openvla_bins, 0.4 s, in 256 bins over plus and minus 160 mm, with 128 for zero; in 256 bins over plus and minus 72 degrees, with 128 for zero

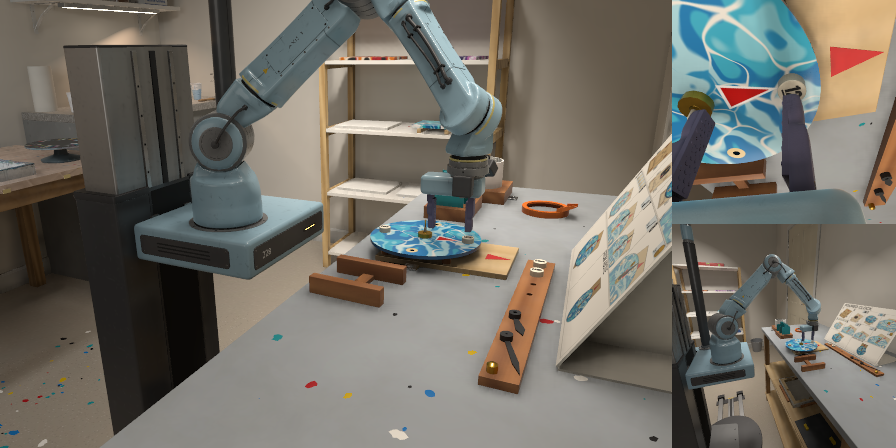R 227 0 976, 3 96 29, 91 10 -41, 54. Base. Camera 364, -1 -95 -30

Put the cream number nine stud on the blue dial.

138 118 114 128 107 121 101 128 128 128
